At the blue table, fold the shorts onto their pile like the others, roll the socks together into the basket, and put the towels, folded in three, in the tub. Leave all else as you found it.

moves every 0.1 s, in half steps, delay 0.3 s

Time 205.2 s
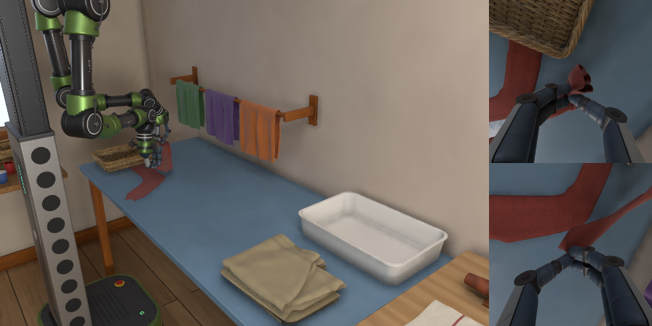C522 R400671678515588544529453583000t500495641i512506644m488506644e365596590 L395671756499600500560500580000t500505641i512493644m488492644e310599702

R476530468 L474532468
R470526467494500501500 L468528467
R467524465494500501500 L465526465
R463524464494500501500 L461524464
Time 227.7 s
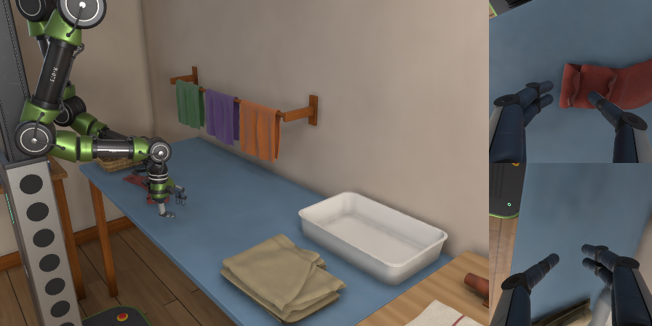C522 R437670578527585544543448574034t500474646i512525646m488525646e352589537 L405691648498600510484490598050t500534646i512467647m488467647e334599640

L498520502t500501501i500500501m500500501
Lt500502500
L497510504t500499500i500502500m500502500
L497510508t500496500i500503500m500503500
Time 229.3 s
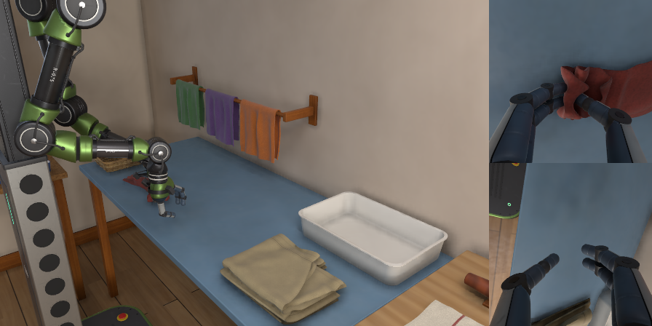C522 R437670577527585544543448574034t500474646i512525646m488525646e352589537 L405696651499599510484490598005t500509641i512487644m488487644e335599640

L497504504t500499501i500504500m500504500
Lt500501501i500502500m500502500
Lt500494498i500508498m500508498
Lt500484492i500516494m500516494
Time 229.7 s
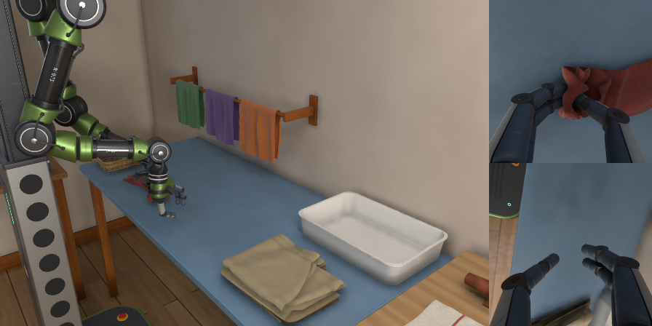C522 R437670577527585544543448574034t500474646i512525646m488525646e352589537 L405696652499599512484488598003t500509642i512488645m488488645e335599640

L497504504t500481489i500519491m500519491
Lt500480489
hold
Li500518492m500518492
L498502500
hold
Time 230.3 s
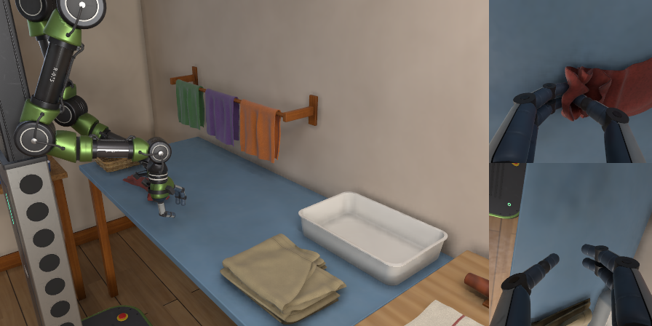C522 R437670577527585544543448574034t500474646i512525646m488525646e352589537 L405696652498599512484488598000t500507641i512490645m488490645e335599640

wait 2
L497492506492498499500
L497484510484496498500
L496474516472494496500
L495468520465492493500
L495468523459494492500m500518491
L492472525457496492500
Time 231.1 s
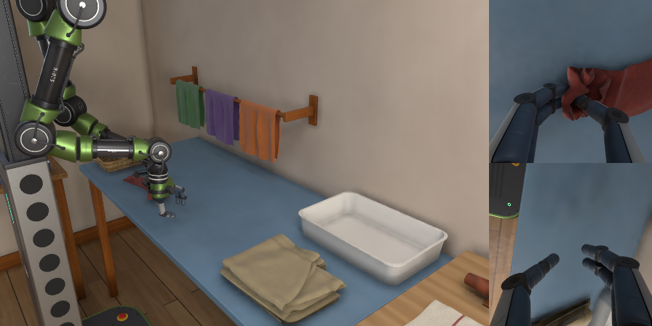C522 R437670578527585544543448574034t500474646i512525646m488525646e352589537 L405695653499600506483494598000t500507641i512490645m488490645e332599641

L492478527457498492500
L494482529459498490500
L493486531459498490500
L491490533459500490500
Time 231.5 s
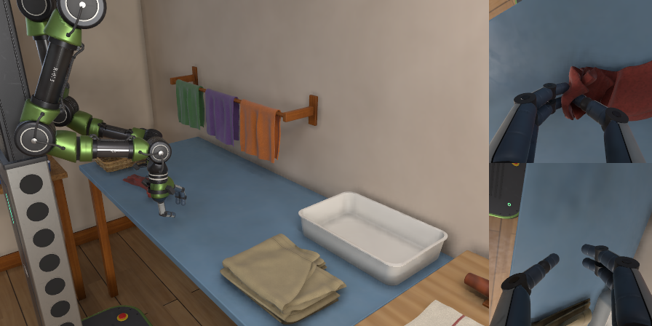C522 R437670578527585544543448574034t500474646i512525646m488525646e351589537 L404690657503598481480519596000t500507641i512490645m488490645e326599641

L491496535457500490500i500519491
L491504535457500490500
L493510535457500490500
L493514535459500490500m500519491
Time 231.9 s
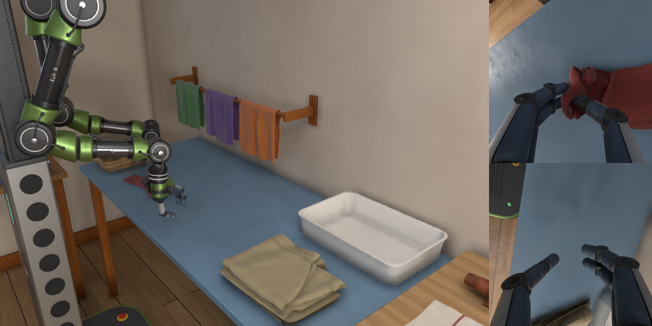C522 R437670578527585544543448574034t500474646i512525646m488525646e351589537 L403687661509590457481544588000t500506641i512490645m488490645e326599641

L493520535461500492500
L491522533465500493500
L494522527473500494500
L493518519479500495500
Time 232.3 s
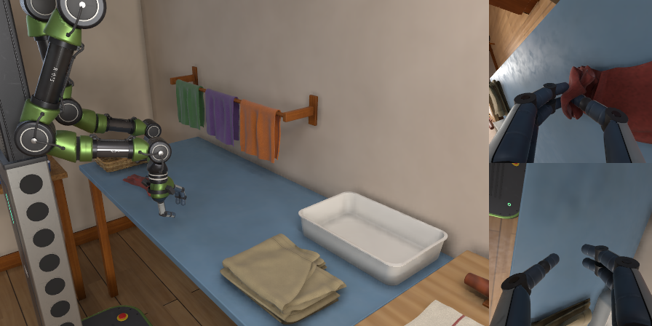C522 R437670578527585544543448574034t500474646i512525646m488525646e351589537 L402689667514575436484566574000t500506641i512490645m488490645e334599646

L496512512
L497504504494500499500
Lt500482490
hold
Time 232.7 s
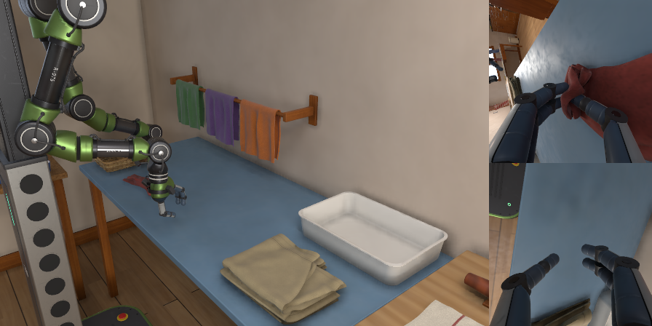C522 R437670578527585544543448574034t500474646i512525646m488525646e352589537 L401692671516562424487578561000t500506641i512489646m488490646e341597654

L498500500
hold
L498500500
hold
L498498498t500488495i500514494m500514494
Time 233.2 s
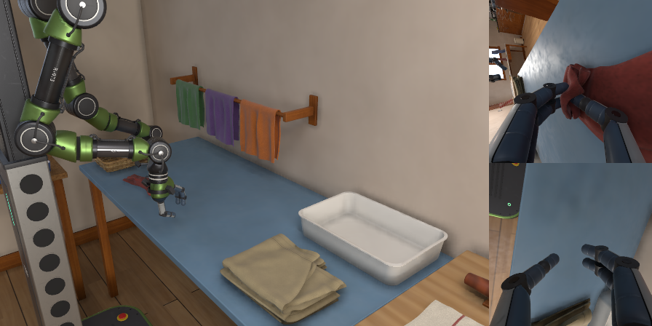C522 R437670578527585544543448574034t500474646i512525646m488525646e352589537 L401693672516561423487579560000t500506641i512489646m488490646e341597655

L498496500t500502501i500502498m500502498
L498494502t500513505i500493501m500493501
L497492506t500513504m500493501
L497490510t500517503i500488501m500488501
L496490514t500508502i500494501m500494501
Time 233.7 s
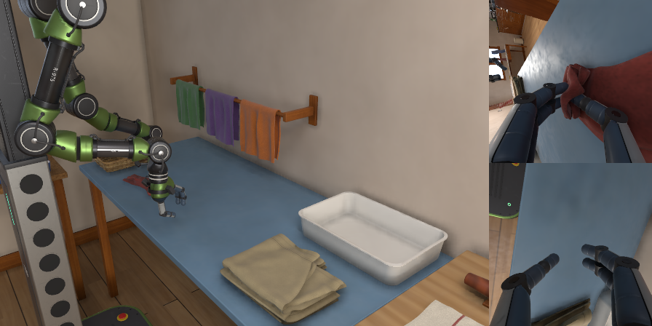C522 R437670578527585544543448574034t500474646i512525646m488525646e352589537 L401692672516561423487579560004t500509643i512488645m488488645e341597654

L496488516t500507500i500493500m500493500
L496484516502500500500
L497478508514498504500t500505500i500494500m500494500
L500472498525496508500t500503500i500496500m500496500
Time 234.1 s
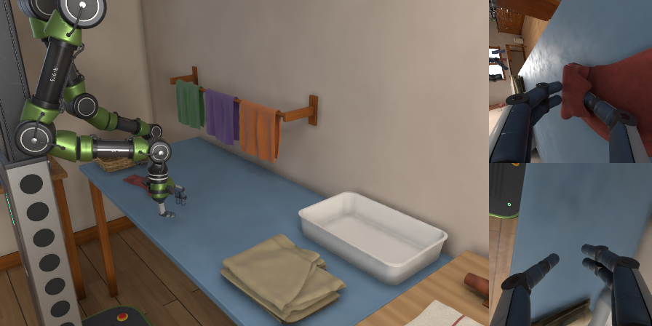C522 R437670578527585544543448574034t500474646i512525646m488525646e352589537 L400691674516561423487579560027t500523646i512479647m488479647e341597655

L502470486535494511500t500505500i500495500m500494500
L505470482539494512500m500496500
L503478482539494512500t500505500i500494500m500494500
L505484482539494512500i500496500m500497500
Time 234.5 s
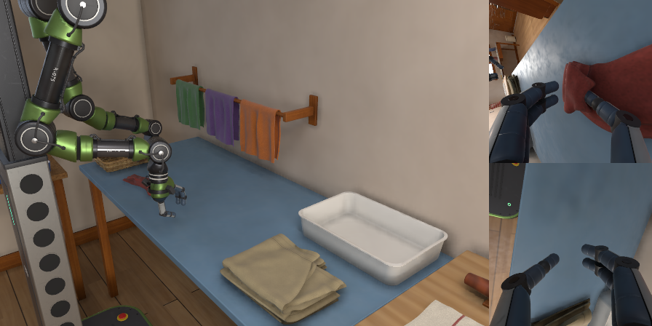C522 R437670578527585544543448574034t500474646i512525646m488525646e352589537 L400687675515571431483571569038t500528646i512473647m488473647e336599649

L505490482539494512500t500505500i500494500m500495500
L507494483539494512500i500496500
L507498483539494512500t500506500i500494500m500494500
L507500481539494512500t500504500i500497500m500496500
